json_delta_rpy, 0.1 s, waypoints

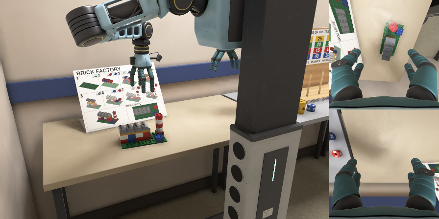R 367 -186 257, 0 0 -100, 0 100 0, 112, tips 19 -66 131, 19 66 131, -19 66 131, -19 -66 131. L 312 272 231, 0 4 -100, -100 -8 -1, 100, tips 19 58 131, 19 -58 131, -19 -58 131, -19 58 131. Base. Camera -668 616 510, 85 -39 -35, -42 -91 -2

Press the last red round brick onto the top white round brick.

{"right": {"position": {"x": 0.0, "y": -1.0, "z": -0.2}, "rotation": {"roll": 0.0, "pitch": -0.1, "yaw": 0.0}}, "left": {"position": {"x": 19.6, "y": 30.2, "z": 50.5}, "rotation": {"roll": -1.5, "pitch": 0.3, "yaw": 8.5}, "grip": 0.90, "thumb": {"thumb_x": 0.0, "thumb_y": 0.2, "thumb_z": -0.1}, "index": {"index_x": 0.0, "index_y": -0.6, "index_z": -0.1}, "middle": {"middle_x": 0.0, "middle_y": -0.4, "middle_z": -0.2}, "ring": {"ring_x": 0.0, "ring_y": 0.2, "ring_z": -0.4}}, "base": {"forward": -0.2, "left": -0.3, "turn_left": 0.0}}
